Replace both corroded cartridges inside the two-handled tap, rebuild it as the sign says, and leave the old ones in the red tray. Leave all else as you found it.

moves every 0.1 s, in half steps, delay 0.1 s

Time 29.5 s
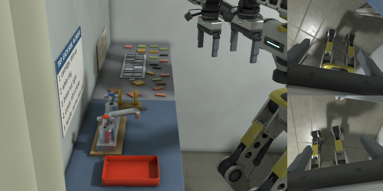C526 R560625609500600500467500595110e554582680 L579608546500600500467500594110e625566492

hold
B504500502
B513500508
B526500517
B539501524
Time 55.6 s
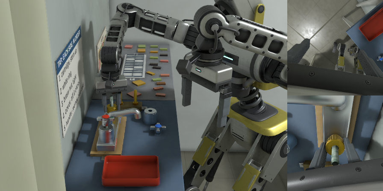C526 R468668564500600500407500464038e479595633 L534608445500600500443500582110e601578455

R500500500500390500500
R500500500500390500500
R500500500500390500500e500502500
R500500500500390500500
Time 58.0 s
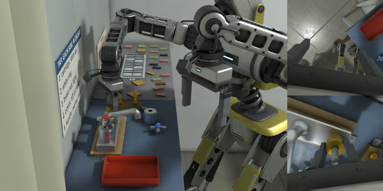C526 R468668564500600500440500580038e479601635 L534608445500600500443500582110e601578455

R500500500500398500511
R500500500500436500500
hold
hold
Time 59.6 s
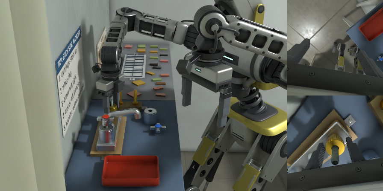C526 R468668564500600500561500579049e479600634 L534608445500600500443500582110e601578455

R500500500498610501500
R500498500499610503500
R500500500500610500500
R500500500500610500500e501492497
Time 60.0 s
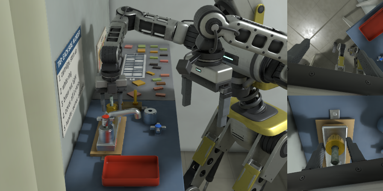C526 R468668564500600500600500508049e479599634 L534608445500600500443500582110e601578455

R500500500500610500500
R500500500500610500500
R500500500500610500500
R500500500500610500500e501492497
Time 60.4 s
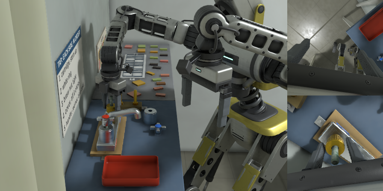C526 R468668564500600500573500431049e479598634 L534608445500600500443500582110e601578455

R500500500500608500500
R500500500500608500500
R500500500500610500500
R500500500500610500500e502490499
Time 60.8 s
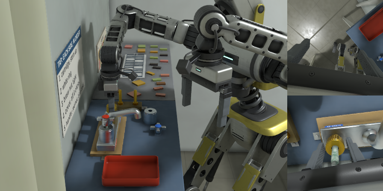C526 R468668564501600500499500400049e479597633 L534608445500600500443500582110e601578455

R500500500500610500500
R500500500501610502500
R500500500501610502500
R500500500498610501500e502490499
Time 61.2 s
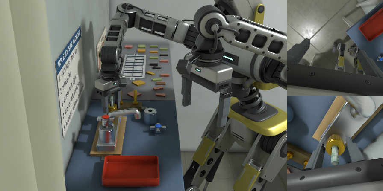C526 R468668564500600500425500434049e479595633 L534608445500600500443500582110e601578455

R500500500498602501500
R500500500500562500500
R500500500500522500500
hold
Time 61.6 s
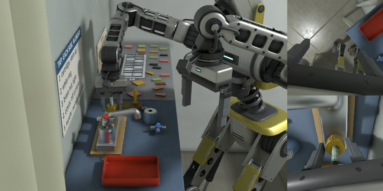C526 R468668564500600500401500487049e480594633 L534608445500600500443500582110e601578455

R500500500500500500460
R500500500500498500460
R500500500500498500460
R500500500500500500490
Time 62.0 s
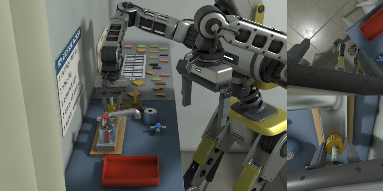C526 R468668564500600500401500487039e480594633 L534608445500600500443500582110e601578455

R500500500500500500490
R500500500500500500490
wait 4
R500500500500454500500
R500500500502408499500
R500500500502392499500
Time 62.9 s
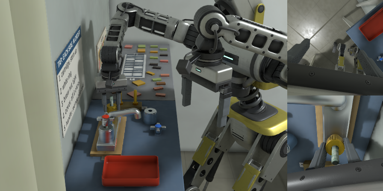C526 R468668564500600500407500464039e480594633 L534608445500600500443500582110e601578455

R500500500502390499500e500502500
R500500500502390499500
R500500500502390499500
R500500500502390499500
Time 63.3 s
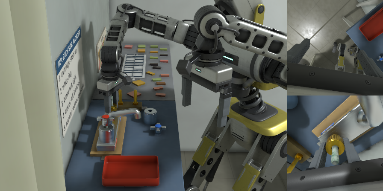C526 R468668564500600499463499407039e479596634 L534608445500600500443500582110e601578455

R500500500503390501500e499500498
R500500500503390501500
R500500500503390501500
R500500500503390501500e499500498
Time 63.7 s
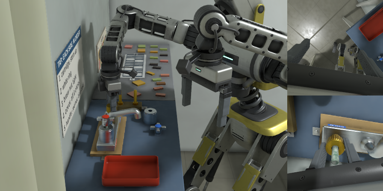C526 R468668564500600499544499410039e479597634 L534607445500600500443500582110e601578455

R500500500501390502500
R500500500501390502500
R500500500501390502500
R500500500501392502500e500498500
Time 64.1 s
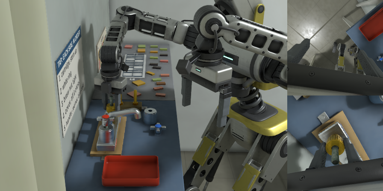C526 R468668564501600500596499473039e479598634 L534608445500600500443500582110e601578455

R500500500501392502500
R500500500501390502500
R500500500501390502500
R500500500501390502500
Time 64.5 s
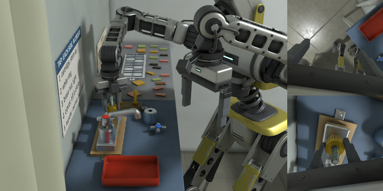C526 R468668564501600500585499552039e479599634 L534608445500600500443500582110e601578455

R500500500499390503500e501498502
R500500500498390501500
R500500500500390500500
R500500500500390500500
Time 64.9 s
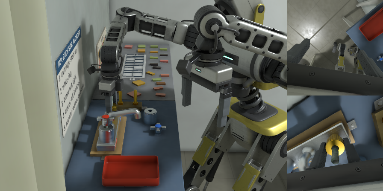C526 R468668564500600500518500598039e479599634 L534608445500600500443500582110e601578455

R500500500500390500500e500500500
R500500500500390500500
R500500500500390500500
R500500500500390500500
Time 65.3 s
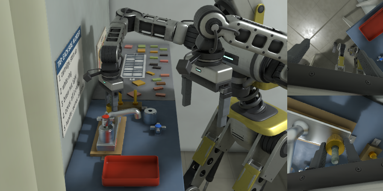C526 R468668564500600500440500580039e479600634 L534608445500600500443500582110e601578455

R500500500500398500511
R500500500500438500500e501496502
R500500500500478500500
hold
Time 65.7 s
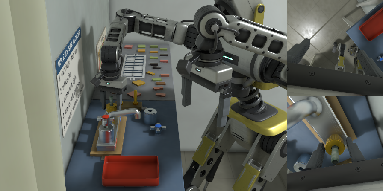C526 R468668564500600500405500533050e479601635 L534608445500600500443500582110e601578455

R500500500500508500500
R500500500500548500500
R500500500500588500500
R500500500500606500500
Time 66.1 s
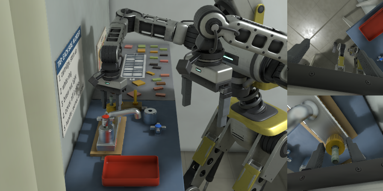C526 R468668564500600500416500554050e479601635 L534608445500600500443500582110e601578455

R500500500500610500500e501490497
R500500500500610500500
R499498498498610501500
R500500500498610501500
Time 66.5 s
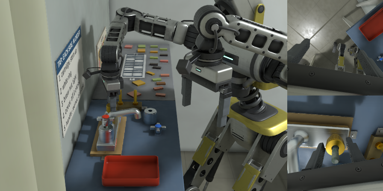C526 R468668564500600500483500599050e479600634 L534608445500600500443500582110e601578455

R500502500500608500500
R500500500500608500500e501492497
R500500500500610500500
R500500500500610500500
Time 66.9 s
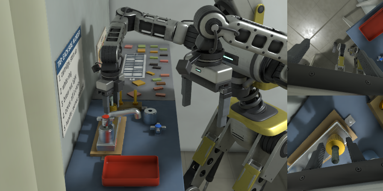C526 R468668564500600500561500579050e479599634 L534608445500600500443500582110e601578455

R501500502500610500500
R500500500498610501500e502492503
R500500500498610501500
R500500500500610500500
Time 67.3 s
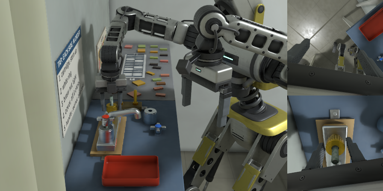C526 R468668564500600500600500508050e479599634 L534607445500600500443500582110e601578455

R500500500500610500500
R500500500500608500500e501492497
R500500500500608500500
R500500500500610500500
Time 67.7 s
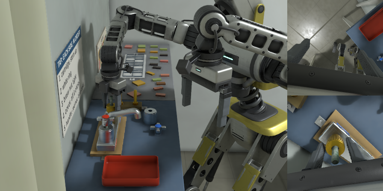C526 R468668564500600500573500432050e479598634 L534608445500600500443500582110e601578455

R500500500500610500500e502490499
R500500500500610500500
R500498500500610500500
R500500500500610500500
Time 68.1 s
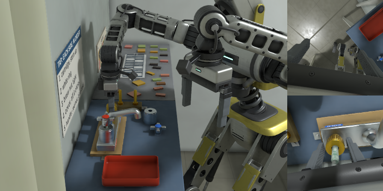C526 R468668564500600500499500400050e479596633 L534608445500600500443500582110e601578455

R500500500501610502500
R500500500501610502500e501490497
R500500500500610500500
R500500500498610501500
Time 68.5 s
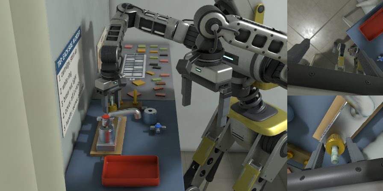C526 R468667564500600500425500434050e479595633 L534607445500600500443500582110e601578455

R500500500500602500500e502492499
R500500500500562500500
R500500500500522500500
hold
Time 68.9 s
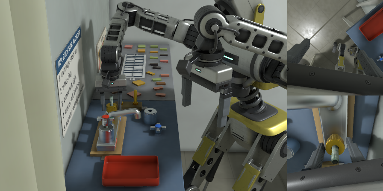C526 R468668564500600500401500487050e480594633 L534608445500600500443500582110e601578455

R500500500500500500460
R500500500500498500460
R500500500500498500462
hold
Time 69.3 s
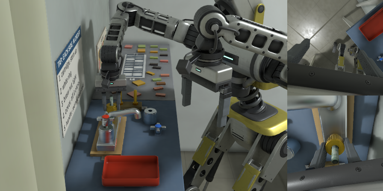C526 R468668564500600500401500487039e480594633 L534608445500600500443500582110e601578455

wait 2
R500500500500460500500
R500498500500418500500
R500498500500404500500
R500496500500404500500e500500500
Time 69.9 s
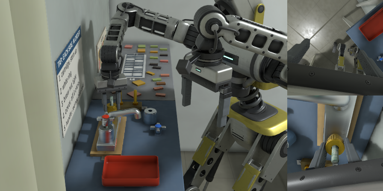C526 R468668564500600500409500458039e480595633 L534608445500600500443500582110e601578455

R500496500500404500500
R500496500500402500500
R500494500500402500500
R500494500500404500500
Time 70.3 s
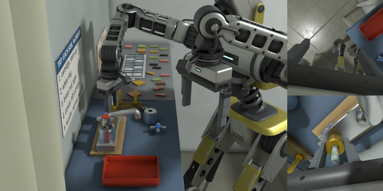C526 R468667564500600500461500408039e479596634 L534608445500600500443500582110e601578455

R500494500502404499500e500500500
R500494500502402499500
R500494500500402500500
R500494500500404500500e500498500
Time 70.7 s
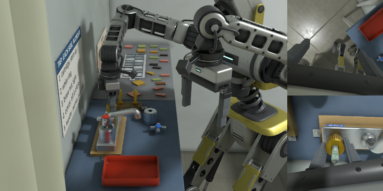C526 R468667564500600500533500406039e479597634 L534608445500600500443500582110e601578455

R500494500503404501500
R500494500501402502500
R500494500501402502500
R500494500501410502500
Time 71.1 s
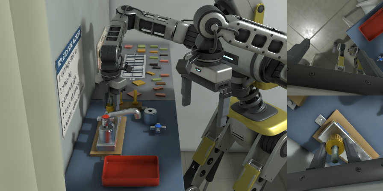C526 R468667564500600500588500452039e479598634 L534608445500600500443500582110e601578455

R500494500501444502500
hold
hold
R500494500501500502500
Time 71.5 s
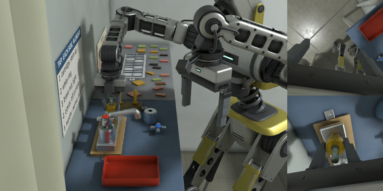C526 R468667564500600500600500493039e479599634 L534608445500600500443500582110e601578455

R500494500501492502500
R500494500501454502500e502492499
R500494500501414502500
R500494500501396502500
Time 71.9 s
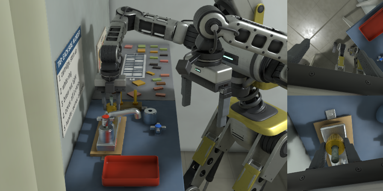C526 R468667564500600500600500508039e479598634 L534608445500600500443500582110e601578455

R500494500501392502500
R500492500501392502500e500498500
R500492500501392502500e500496500
R500492500501392502500e500498500
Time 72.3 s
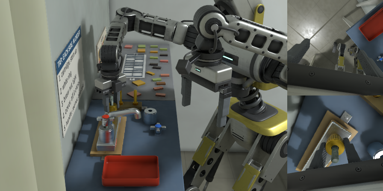C526 R468667564500600500563500577039e479599634 L534608445500600500443500582110e601578455

R500492500500392500500e501500502
R500494500500390500500e500502500
R500494500500390500500
R501500502500392500500
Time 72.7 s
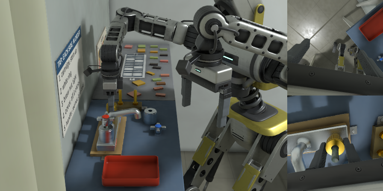C526 R468666564500600500486500599039e479600635 L534608445500600500443500582110e601578455

R501502502500392500500
R501500502502392499500e500500500
R500500500503400501500
R499500498500438500500
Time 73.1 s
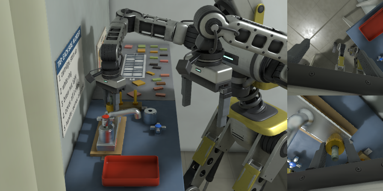C526 R468666565500600500418500557039e479601635 L534608445500600500443500582110e601578455

R500500500500478500500
hold
hold
hold
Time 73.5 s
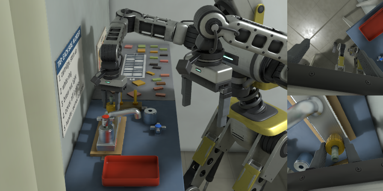C526 R468666564500600500405500532039e479601635 L534608445500600500443500582110e601578455

hold
R500472500
R500442500
R500424500
R502418499500502500500e507466500
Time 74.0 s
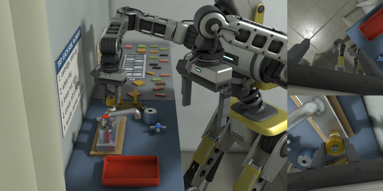C526 R468658564500600500405500532039e479599635 L534608445500600500443500582110e601578455

R508412486500520500500e505458485
R518416467500538500500e502458471
R533442442500546500500e496462445
R544472419500546500500e494466425
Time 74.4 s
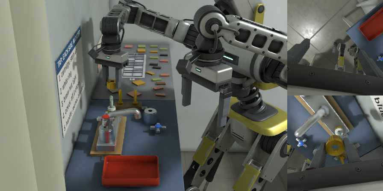C526 R471640559500600500413500550039e480591632 L534608445500600500443500582110e601578455

R549496409500546500500e496474412
R551514408500548500500e499484410
R548534412499548498500e501494414
R544550419497548499500
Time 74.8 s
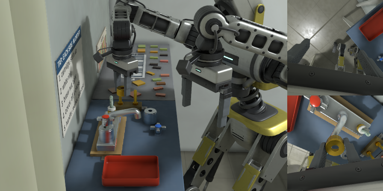C526 R482641540500600501436499577039e479585614 L534608445500600500443500582110e601578455

R539568431498546501500
R531582443498546501500
R522592457498548501500
R515600470500548500500
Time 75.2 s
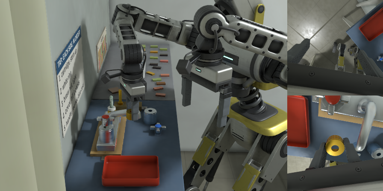C526 R490656525500600500467500595039e480588597 L534608445500600500443500582110e601578455

R509600483499546498500e498540469
R505592493497544499500e499534478
R502570499498528501500
R500546500
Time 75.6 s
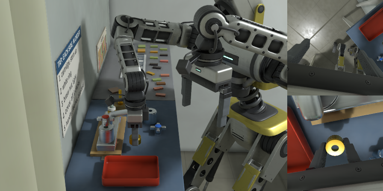C526 R491677522500600500500500600038e480597589 L534608445500600500443500582110e601578455

R500528500
R500518500
R500508500
R500504500
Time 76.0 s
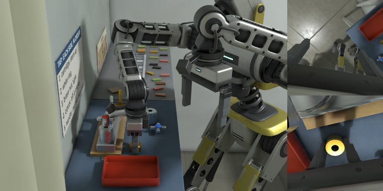C526 R491683522500600500502500600038e480601587 L534608445500600500443500582110e601578455

hold
hold
R500504500500500500520
hold
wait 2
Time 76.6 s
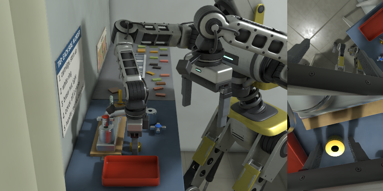C526 R491683522500600500502500600058e480601587 L534608445500600500443500582110e601578455

hold
hold
R500474500
R498444501
R498422504
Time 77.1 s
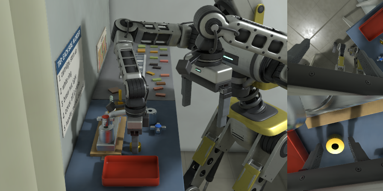C526 R491679522500600500502500600058e480600588 L534608445500600500443500582110e601578455

R495412507500500500490
R489408518
R483410531e503454542
R476420546e501460555
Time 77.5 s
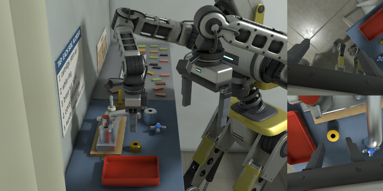C526 R490660525500600500502500600048e480591593 L534608445500600500443500582110e601578455

R469432557e499470565
R461446569
R457460578
R454476584
